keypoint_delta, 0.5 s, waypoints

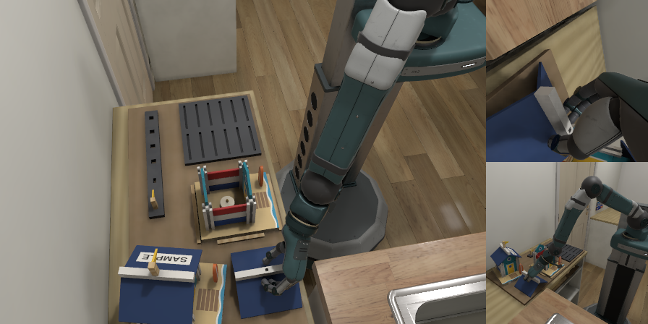R 61 802 253, -55 83 3, 11 10 -99, 29, tips 15 25 124, 22 69 125, 4 69 126. Base. Camera 1741, 0 83 56, 100 -1 0

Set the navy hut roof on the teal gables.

R500500500504502474498496527t500508500i500491500m500489500 B501500500
